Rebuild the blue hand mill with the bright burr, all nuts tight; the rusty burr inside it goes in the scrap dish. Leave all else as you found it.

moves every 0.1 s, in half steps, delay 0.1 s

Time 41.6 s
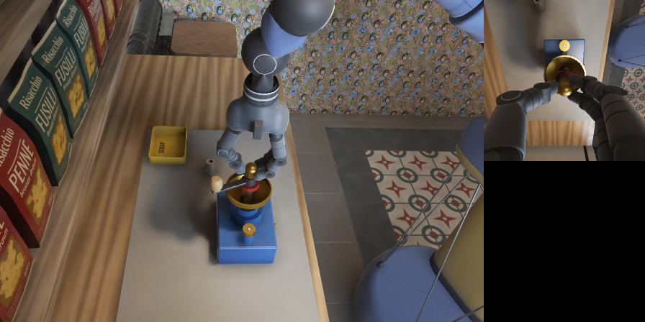C546 R514650391500600500600500507014t500479675i515515677m485516677e552547491

R507494495500398502500t500535481i500475488m500472487
R506496497500398502500t500534482m500472487e511480493
R506496497500398500500t500533483i500476489m500473487
R506496497500398500500
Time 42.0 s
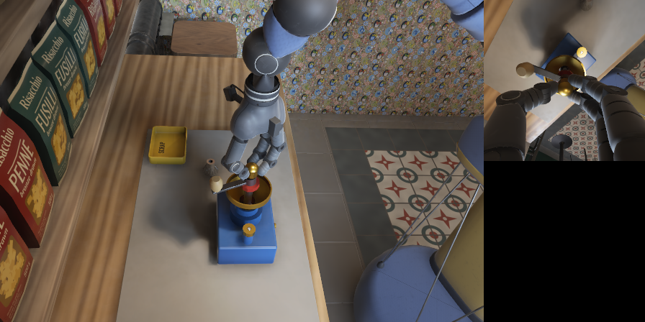C546 R514649391500600500563500578014t500480675i515515676m485516677e555540489

R506496497500398500500e511478491
R506496497500398500500t500531484i500477489
R506496497500396500500
R508496497500396500500m500474488
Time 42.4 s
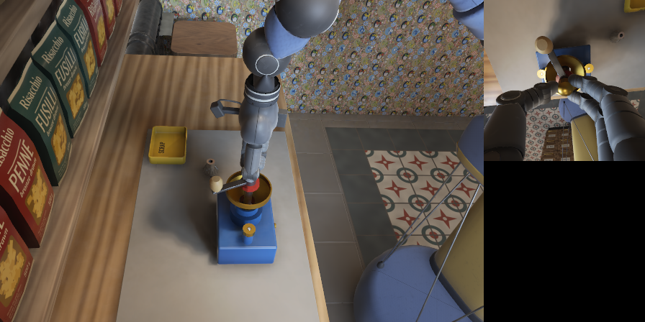C546 R514649391500600500504500600014t500480675i515516677m485516677e558536488

R508496497500398500500e516476488
R506496499500398500500i500477490e518472486
R506496499500398500500t500530485
R506496499500404500500
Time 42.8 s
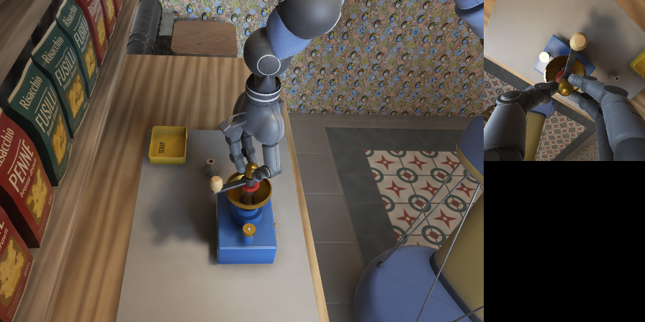C546 R514649391500600500429500570014t500480675i515516677m485517677e562529485

R506492499500438500500
R506490499
R506490499
Rt500529486i500478490m500474488
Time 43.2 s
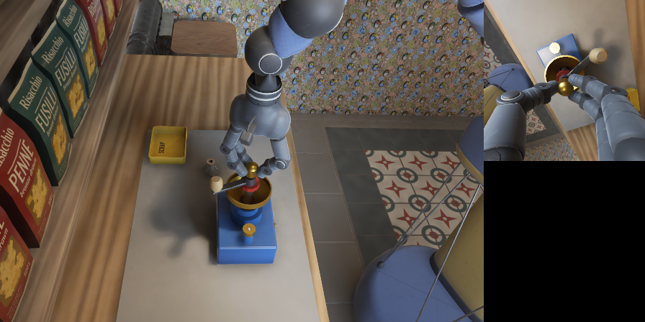C546 R515649391500600500408500540014t500480675i515516677m485517677e564527484

hold
hold
R504474499t500523489i500482492m500479491
R502458500t500520492i500485494m500482493
R493460507500506500500t500518493i500487495m500484494
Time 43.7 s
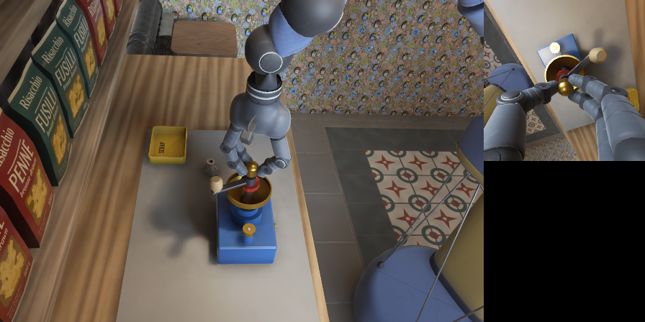C546 R515646391500600500409500540014t500480675i515516677m485517677e565525485

R475480519500516500500t500516494i500488495m500485494
R449504538500532500500t500516494i500489496
R429524552500546500500t500515494i500490496m500486494
R422544557500556500500
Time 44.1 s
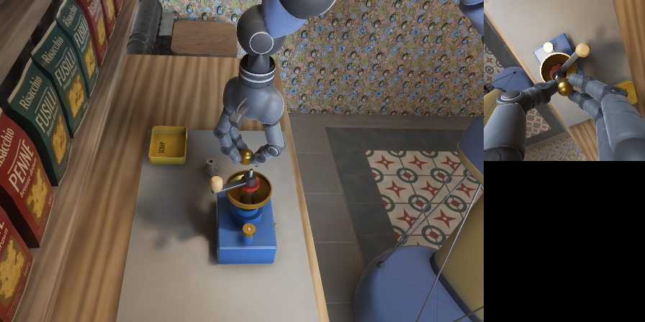C546 R509643395500600500414500551015t500479676i515516677m485517677e565526487

R425552555500560500500t500514495i500491497m500487495e454576529
R433562552500564502500e450586530
R438570549500568502500
R445578542500568502500t500513495
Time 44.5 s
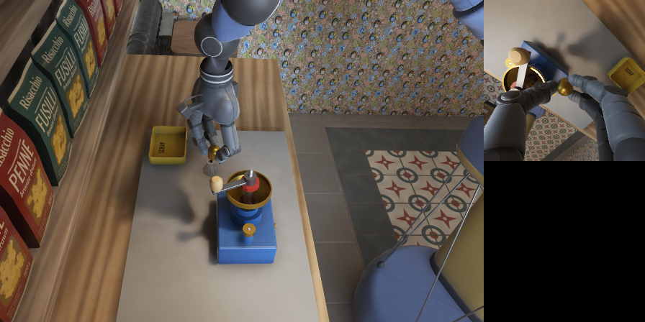C546 R491656408501600500448501585015t500479676i515516677m485517677e554544494

R451586536502568502500m500488495
R460594531502566502500
R467600526500566502500
R475604519500562502500
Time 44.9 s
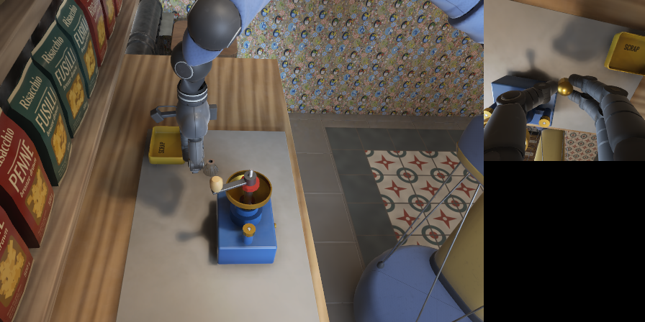C546 R481676416500600500494500600015t500479676i515516677m485517677e547560497

R484604512500556502500e472578499
R493592505500544502500e476566495
R498574500500530502500
R502548498500516502500
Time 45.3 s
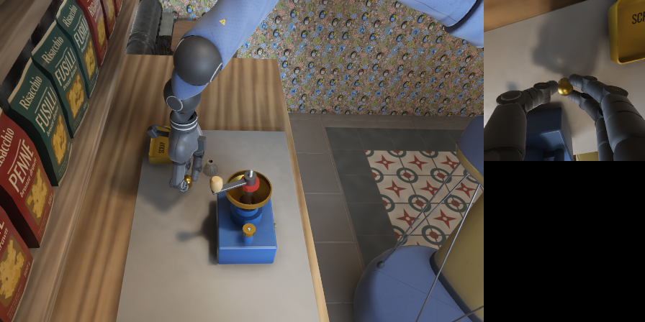C546 R477695418500600500528499596015t500479676i515516677m485517677e543570497

R504528499
R502508498
hold
hold
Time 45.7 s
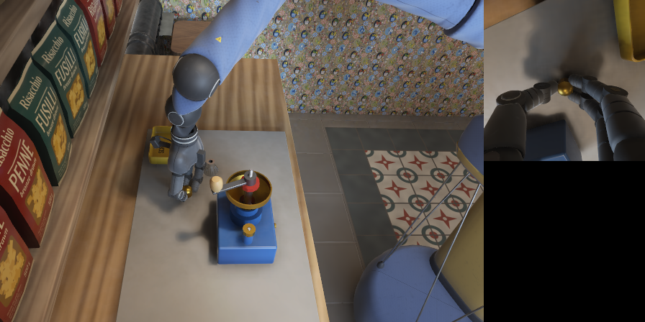C546 R477702418500600500535500594015t500479676i515516677m485517677e542575497

hold
R504498500t500507498i500496499m500494498
Rt500501500i500499500m500500501
Rt500499500i500501500m500501500
R502494498t500497500i500503500m500502500
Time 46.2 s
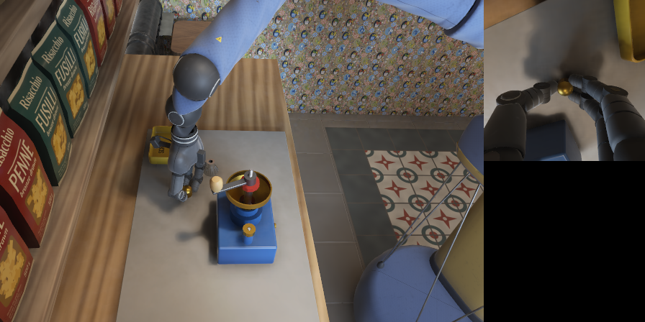C546 R477702418500600500535500594017t500478676i515517678m485518678e542575497

R502474498t500496499i500504499m500503499
R502448498500504500500t500501500i500499500m500499500
R504420497500520500500t500499500i500502500m500502500
R509404495500540500500i500504500m500504500
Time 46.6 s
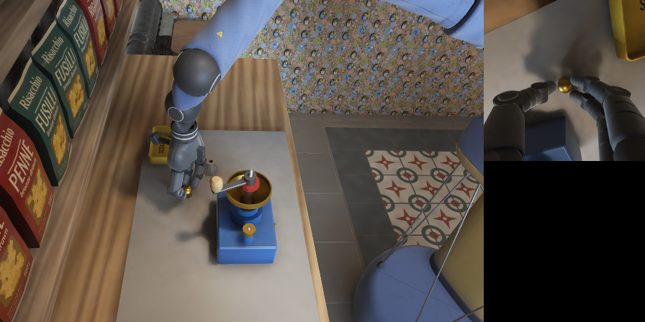C546 R477696418500600500537500593021t500475676i515519677m485520678e543571498

R516396488500560500500i500505500e512466501
R522396483500572500500m500503500e512466499
R531398476500578498500i500502501m500502500e510470497
R538404472500580498500e513462492
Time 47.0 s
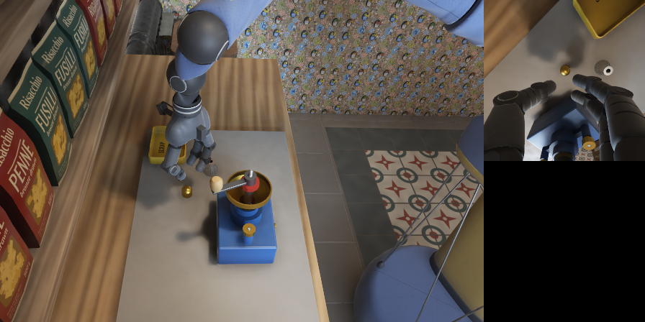C546 R480678416499600500569501573027t500474676i515523677m485524678e546565500

R544414467500582498500e516452484
R549418462500582498500i500501500e514458482
R557424459500582498500e508474485
R562432455500584498500e504484486
